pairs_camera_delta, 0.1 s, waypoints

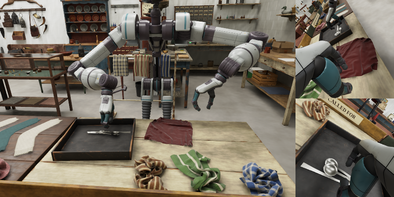R -221 151 1124, 1 93 36, -13 36 -92, 22, tips 24 29 133, 25 88 135, 8 54 93. L 312 45 1110, 3 93 36, 99 -6 8, 41, tips 21 -27 153, 29 -89 155, 6 -88 155. Base. Camera 1402, -2 -93 -36

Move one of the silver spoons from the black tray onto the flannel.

R: position x=-22 y=+0 z=-8 rotation rx=+0.1 ry=+0.6 rz=+0.2 grip=+1 thumb thumb_x=+0 thumb_y=+0 thumb_z=+0 index index_x=+0 index_y=-1 index_z=+0 middle middle_x=+0 middle_y=+0 middle_z=+0 | L: position x=+0 y=+0 z=+1 grip=+1 thumb thumb_x=+0 thumb_y=+0 thumb_z=+0 index index_x=+0 index_y=+0 index_z=+0 middle middle_x=+0 middle_y=+0 middle_z=+0 | base forward=+0 left=+0 turn_left=+0.0
